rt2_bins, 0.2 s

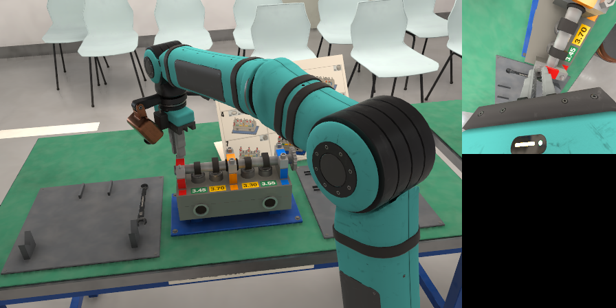R 620 381 961, 0 0 -100, -80 -60 0, 12. Camera -269 224 1500, 85 3 -53, 0 -100 -5

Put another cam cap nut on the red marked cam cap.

0 128 128 128 128 128 45 255
